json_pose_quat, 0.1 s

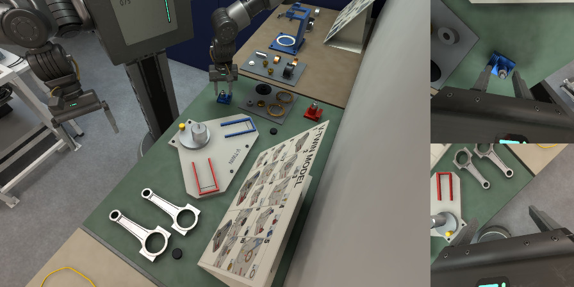R 453 -335 198, 40 -3 -91, -8 -100 0, 110. L 362 170 46, 0 0 -100, -53 -85 0, 45. Base. Camera 984 -255 705, -51 31 -81, 55 84 -3
{"right": {"position": [0.453, -0.335, 0.198], "rotation": [0.009, 0.977, -0.041, 0.207], "gripper": 0.110}, "left": {"position": [0.362, 0.170, 0.046], "rotation": [0.001, 0.961, -0.275, 0.001], "gripper": 0.045}, "base": [0.000, 0.000, 0.000]}

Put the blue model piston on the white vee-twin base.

{"left": {"position": [0.362, 0.170, 0.043], "rotation": [0.001, 0.961, -0.277, 0.001]}}
